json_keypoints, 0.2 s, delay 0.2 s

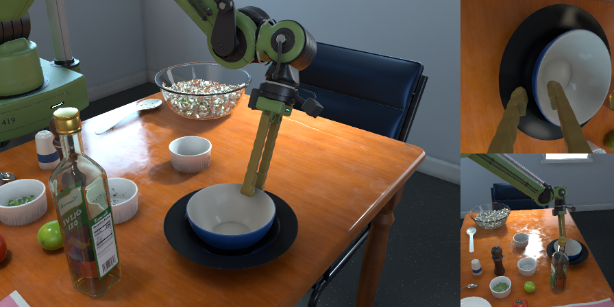R 871 22 76, 5 -45 -89, 15 -88 45, 28. Camera 1268 -532 523, -55 68 -49, 77 63 0
{"arm": {"points": [864.4, 75.9, 182.8, 867.0, 43.1, 64.9, 874.1, 0.9, 86.6]}}

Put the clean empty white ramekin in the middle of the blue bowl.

{"arm": {"points": [840.5, 91.4, 222.4, 842.4, 67.0, 101.2, 851.3, 13.5, 127.0]}}
